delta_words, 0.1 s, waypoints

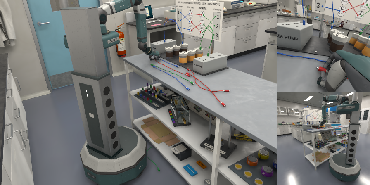R 89 641 1919, -7 88 48, 99 0 14, 2, tips 18 34 106, 18 59 108, 6 44 68. Base. Camera 1437, -4 44 90, 100 8 0

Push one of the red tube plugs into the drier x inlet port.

R away 3 tipaway 13 cw 9 tipleft 1 close 2t500501499i500499500m500500500 B500500500
